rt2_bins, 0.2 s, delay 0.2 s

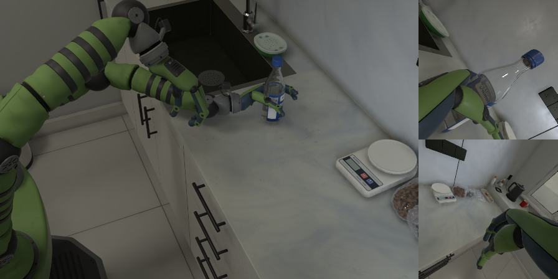R 567 -286 1188, 0 0 -100, 58 -82 0, 39, tips 15 12 147, 22 65 143, 6 68 143. L 970 -93 947, 64 -77 0, -77 -64 0, 88, tips 15 15 142, 23 -90 143, 6 -87 144. Camera 294 -1135 1945, 27 68 -68, 92 -38 -2

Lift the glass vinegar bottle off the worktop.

0 126 132 127 129 128 103 158 128 128 128 128 128 128 128 128 128 128 128 128 128 128 128 75 128 128 128 128 128 128 128 130 128
